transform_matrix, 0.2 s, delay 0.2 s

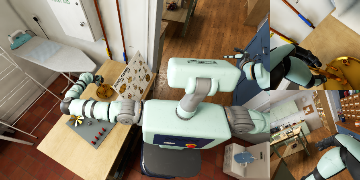R 435 -323 1302, 71 60 -37, 65 -76 3, 81, tips 13 -10 103, 18 89 104, 3 90 105. L 380 551 1000, -1 1 -100, -98 21 2, 18, tips 13 -24 105, 20 -54 105, 5 -54 105. Base. Camera -234 143 1871, 54 11 -83, 11 -99 -6
right matrix: 0.262 0.650 0.713 0.435 0.262 -0.759 0.596 -0.323 0.929 0.031 -0.369 1.302; gripper: 0.081; thumb: 0.013 -0.010 0.103; index: 0.018 0.089 0.104; middle: 0.003 0.090 0.105
left matrix: -0.207 -0.978 -0.013 0.380 -0.978 0.206 0.013 0.551 -0.010 0.016 -1.000 1.000; gripper: 0.018; thumb: 0.013 -0.024 0.105; index: 0.020 -0.054 0.105; middle: 0.005 -0.054 0.105
base: 0.000 0.000 0.000

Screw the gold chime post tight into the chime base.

right matrix: 0.262 0.650 0.713 0.436 0.262 -0.759 0.596 -0.323 0.929 0.031 -0.369 1.301
left matrix: 0.351 -0.937 -0.010 0.380 -0.937 -0.350 -0.005 0.549 0.001 0.011 -1.000 0.999; index: 0.020 -0.053 0.105
